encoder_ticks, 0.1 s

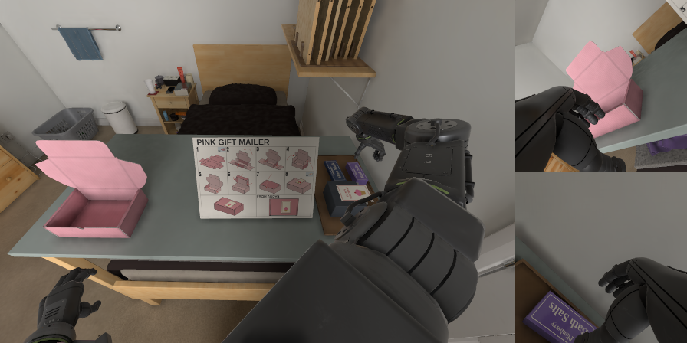R joints 11 87 -37 56 64 -74 107, 253 -781 920, 0 0 -100, -63 -78 0, 65, tips 13 1 104, 18 79 105, 3 78 105, -10 79 102, -23 79 90. L joints -7 37 -21 137 1 -52 33, 442 149 947, 45 -12 -88, -85 23 -47, 55, tips 13 -6 105, 18 -73 105, 4 -73 105, -10 -74 102, -23 -75 92. Torso joints 774. Base. Head -42 46. Camera 112 -56 1445, 51 -46 -72, -67 -74 0
2172,3037,1631,2682,2775,1207,3261,65,13,1,104,18,79,105,3,78,105,-10,79,102,-23,79,90,1964,2467,1804,3602,2057,1451,2423,55,13,-6,105,18,-73,105,4,-73,105,-10,-74,102,-23,-75,92,774,0,0,2048,1570,2572

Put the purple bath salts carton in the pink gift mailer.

2177,3022,1632,2671,2761,1209,3259,66,13,0,104,18,79,105,3,79,105,-10,79,102,-23,80,90,1964,2466,1803,3602,2056,1450,2423,55,12,-5,105,18,-73,105,4,-73,105,-10,-74,102,-23,-76,92,774,0,0,2048,1569,2572
